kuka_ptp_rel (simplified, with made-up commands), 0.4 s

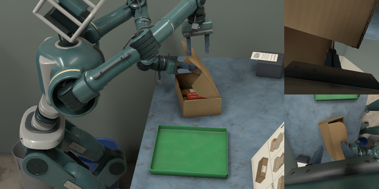R joints 125 5 -104 55 -59 99 -41, 524 -30 252, 8 -1 -100, -100 0 -8, 56. L joints 113 25 -124 126 -160 90 126, 527 104 117, 97 8 -22, -10 99 -7, 2. Torso joints 236. Base. Camera 204 -1674 1040, 5 86 -51, 100 -8 -4

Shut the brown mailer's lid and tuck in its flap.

R: PTP_REL {A1 -2.75, A2 2.55, A3 -2.03, A4 7.77, A5 -0.44, A6 -5.30, A7 3.36}
R: GRIP(56.2)
L: PTP_REL {A1 -0.07, A2 -0.01, A3 -0.03, A4 -0.09, A5 -0.04, A6 -0.06, A7 0.00}
L: GRIP(0.1)
